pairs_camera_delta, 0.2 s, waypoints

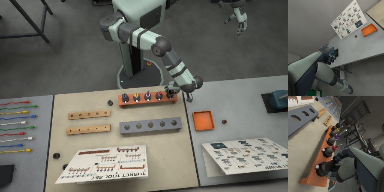R 167 -24 1003, 0 34 94, -96 -28 10, 37, tips 12 15 104, 20 64 105, 5 64 105, -8 34 55. L 491 -379 913, 0 34 94, -60 -75 27, 81, tips 13 10 103, 18 -89 104, 3 -89 105, -11 -90 102. Base. Camera 1087, 0 -34 -94

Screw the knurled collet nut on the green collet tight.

R: position x=+1 y=-1 z=+1 rotation rx=+0.0 ry=+0.3 rz=+1.0 grip=-8 thumb thumb_x=+1 thumb_y=+5 thumb_z=+0 index index_x=+0 index_y=-4 index_z=+0 middle middle_x=+1 middle_y=-5 middle_z=+0 ring ring_x=+0 ring_y=+0 ring_z=+0 | L: position x=+0 y=+0 z=+0 | base forward=+0 left=+0 turn_left=+0.0
